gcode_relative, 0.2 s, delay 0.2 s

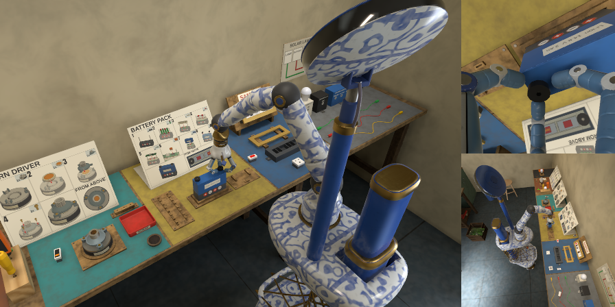R 491 167 118, 2 1 -100, 83 56 2, 34, tips 0 -25 132, 22 13 132, -21 12 132. Base. Camera -491 800 1138, 64 -45 -62, -57 -82 0

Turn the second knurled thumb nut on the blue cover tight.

G91 G1 X0.3 Y0.6 Z0.3 A-0.3 B-0.2 C25.0 S33.9
